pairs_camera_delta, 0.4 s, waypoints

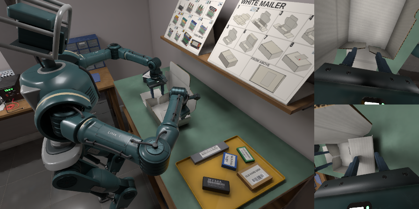R 116 45 891, 14 41 90, 49 76 -43, 47. L 4 -63 1103, 9 80 60, -92 30 -26, 56. Base. Camera 703, -8 -79 -61

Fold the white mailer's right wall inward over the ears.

R: position x=+8 y=+4 z=+37 rotation rx=+2.5 ry=+9.1 rz=-10.6 grip=-2 | L: position x=+0 y=+4 z=+4 rotation rx=+0.1 ry=-0.2 rz=+0.3 grip=+1 | base forward=+0 left=+0 turn_left=+0.0
